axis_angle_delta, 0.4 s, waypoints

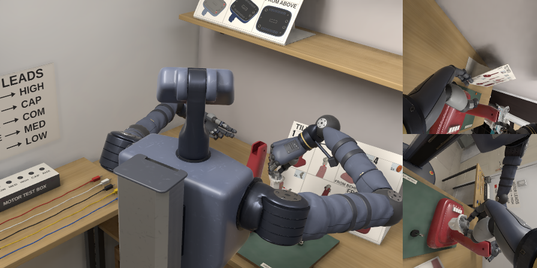R 495 -30 241, 27 38 -88, -82 57 0, 8, tips 15 31 124, 16 62 125, 7 45 62, -10 43 56, -22 42 51. L 678 244 225, -19 -98 1, -69 14 71, 42, tips 15 -18 124, 23 -75 125, 6 -75 125, -10 -40 66, -22 -39 60. Base. Camera -828 -550 1110, 75 46 -47, 54 -84 5

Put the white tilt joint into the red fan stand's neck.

right position: 2.2 2.7 5.4; rotation: 0.01 0.00 -1.00 17.5; gripper: 0.0; thumb: 0.0 0.8 -0.2; index: 0.1 -0.8 -0.2; middle: 0.0 0.0 0.1; ring: 0.0 0.0 0.0; little: 0.1 0.0 0.1
left position: 0.0 0.0 0.0; gripper: 4.2; thumb: 0.0 0.0 0.0; index: 0.0 0.0 0.0; middle: 0.0 -0.1 0.0; ring: -0.1 0.0 0.0; little: 0.0 0.0 0.0
base: 0.0 0.0 0.0
